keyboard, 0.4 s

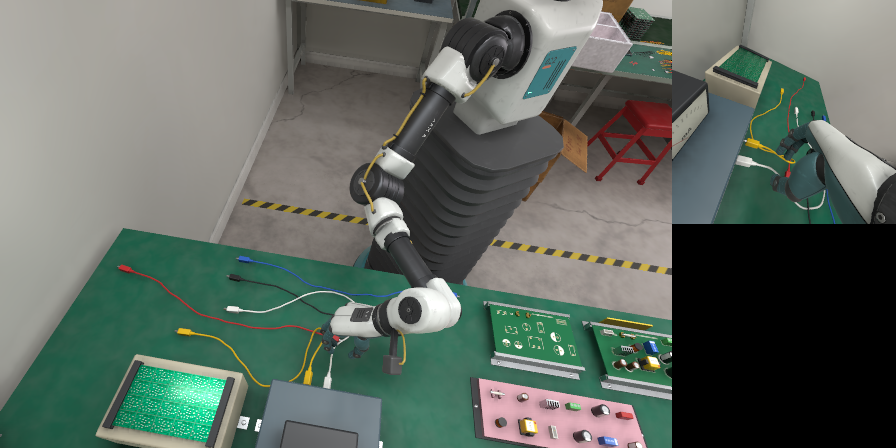R 71 728 244, -7 98 -17, -92 0 39, 28, tips 15 26 125, 24 68 125, 6 68 125, -10 40 66, -21 39 59. Base. Camera 870, 6 78 62, 100 -8 0

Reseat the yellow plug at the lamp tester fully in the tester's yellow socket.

B -40 -56 0.1
